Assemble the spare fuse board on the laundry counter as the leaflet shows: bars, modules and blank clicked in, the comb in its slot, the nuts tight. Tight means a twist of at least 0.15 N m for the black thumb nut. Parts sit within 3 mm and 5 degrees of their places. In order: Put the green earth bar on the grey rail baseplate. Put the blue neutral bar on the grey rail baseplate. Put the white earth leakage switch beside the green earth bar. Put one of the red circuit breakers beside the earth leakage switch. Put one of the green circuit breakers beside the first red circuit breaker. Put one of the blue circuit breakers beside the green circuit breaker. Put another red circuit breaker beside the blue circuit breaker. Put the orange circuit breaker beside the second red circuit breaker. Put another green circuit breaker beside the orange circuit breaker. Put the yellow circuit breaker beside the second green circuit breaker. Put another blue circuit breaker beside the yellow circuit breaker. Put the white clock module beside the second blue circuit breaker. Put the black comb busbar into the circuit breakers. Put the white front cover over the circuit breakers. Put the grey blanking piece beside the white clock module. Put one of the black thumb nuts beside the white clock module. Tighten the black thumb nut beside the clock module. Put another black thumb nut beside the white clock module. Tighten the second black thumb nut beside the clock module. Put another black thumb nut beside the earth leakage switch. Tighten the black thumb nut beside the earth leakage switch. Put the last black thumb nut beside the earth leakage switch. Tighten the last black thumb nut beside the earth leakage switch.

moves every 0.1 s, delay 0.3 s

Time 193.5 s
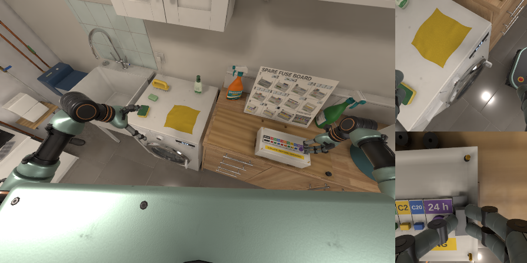C561 R648659316496600501595504469007t500488645i512512646m488512646e629584241 L436620333533588534529525407126t500575645i512426647m488426647e379594248

Rt500508497i500493498m500493498
R499499499t500503499i500497499m500498499
R499498499t500499500i500501500m500501500
R499497499t500498500i500502500m500502500
R499495499t500496500i500503500m500503500
R500492498t500496500
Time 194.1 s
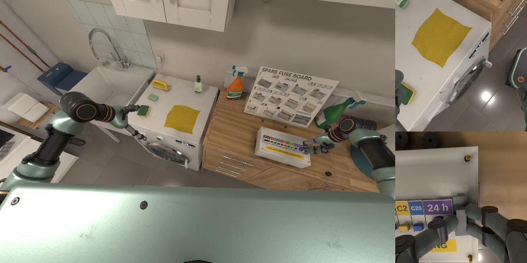C561 R648659316496600501595504469008t500488645i512513647m488513646e629585241 L436620333533588534529525407126t500575645i512426647m488426647e379594248

R503490497500500499500i500503500
R508490496500500498500t500497501m500502500
R510494496500501498500
R510497496499501497500
R506499497t500499500
